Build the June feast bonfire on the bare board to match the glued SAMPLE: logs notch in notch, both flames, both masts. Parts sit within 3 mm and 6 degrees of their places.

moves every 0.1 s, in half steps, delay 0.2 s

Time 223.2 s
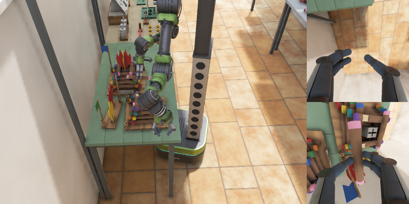C545 R466786594490589455515457411018t500483644i512518646m488518646e518743674 L503761459500600499599500484030t500524645i512477646m488477647e503731543

R530546450524508483500
R520538472519506487500t500518493i500482493m500482493
R512530486513504492500
R507520497508502496500
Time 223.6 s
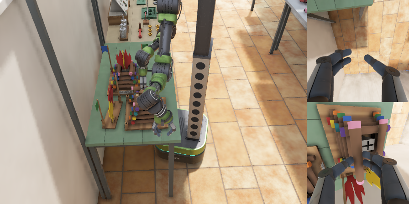C545 R472796582499595469505469405018t500483644i512518646m488518646e513732658 L503761459500600500599500484030t500524645i512477646m488477647e503731544

hold
hold
hold
hold
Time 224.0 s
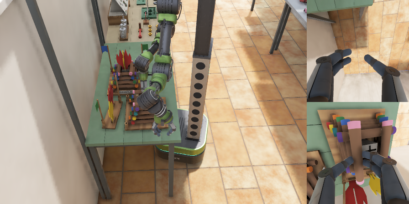C545 R473799581501597474503474403018t500482644i512517646m488517646e512730655 L503761459500600500599500484030t500524645i512477646m488477647e503731544

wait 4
R502498504 L502498504
hold
R502498504
hold
L503498502
hold
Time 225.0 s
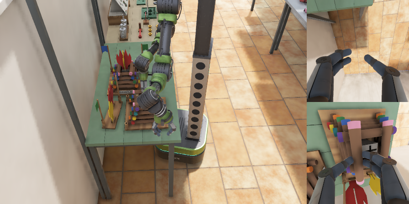C545 R473799581501597474503474403018t500482644i512517646m488517646e512730655 L503761459500600500599500484030t500524645i512477646m488477647e503731544

R503500502
R503506500500498500500
R503514500500496500500
R501518498
R503520500t500515494i500487495m500487495
R503518500t500505499i500496499m500495499
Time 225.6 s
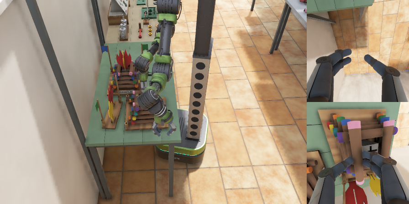C545 R473801581501597474504474403018t500482644i512517646m488517646e512729655 L503761459500600500599500484030t500524645i512477646m488477647e503731544

R502514501t500499500i500501500m500501500
R500508503t500498500i500502500m500502500
Rt500497500i500503500m500503500
R503500507
